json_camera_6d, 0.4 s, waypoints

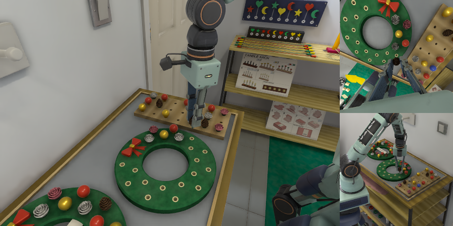R 69 12 583, -1 80 59, -35 -56 75, 23. Base. Camera 471, 1 -81 -59
{"arm": {"position": [0.069, 0.012, 0.583], "rotation": [-0.936, 0.201, -0.289, -0.352, -0.560, 0.750], "gripper": 0.023}, "base": [0.000, 0.000, 0.000]}

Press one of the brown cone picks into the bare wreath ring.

{"arm": {"position": [0.071, 0.039, 0.605], "rotation": [-0.936, 0.201, -0.289, -0.352, -0.560, 0.750], "gripper": 0.014}, "base": [0.000, 0.000, 0.000]}
